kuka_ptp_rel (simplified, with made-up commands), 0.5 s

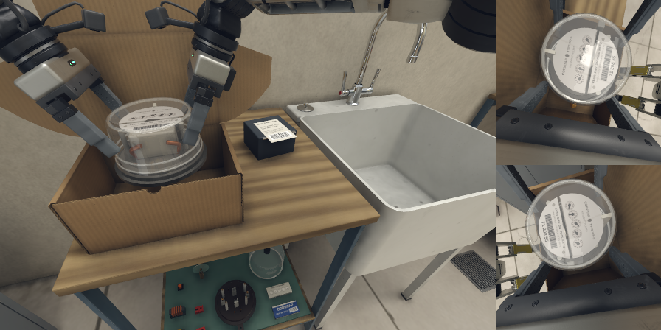R joints 121 12 -114 68 -37 70 -50, 503 29 194, -4 42 -91, 100 8 0, 110. L joints 111 43 -95 85 -59 83 -42, 493 148 193, 3 -42 -91, -100 -8 1, 110. Torso joints 338. Base. Camera 126 -14 374, 78 -13 -61, -17 -99 0

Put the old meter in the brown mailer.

R: PTP_REL {A1 -6.49, A2 1.06, A3 -2.57, A4 5.30, A5 -4.63, A6 -8.97, A7 -0.14}
L: PTP_REL {A1 -7.56, A2 2.52, A3 -2.45, A4 5.19, A5 -5.17, A6 -8.39, A7 -1.19}
